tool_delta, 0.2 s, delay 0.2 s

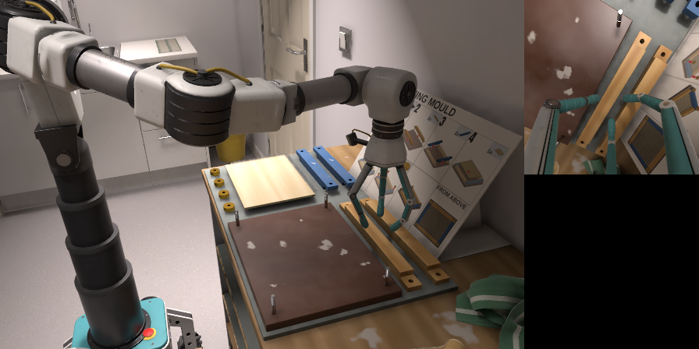R 225 540 784, 0 100 0, 97 0 24, 52, tips 0 -32 200, 28 16 200, -28 16 199. Base. Camera 1459, -3 47 88, 100 6 0

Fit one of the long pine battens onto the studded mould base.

R501501535500500500496t500503500i497498500m502499500 B500500500
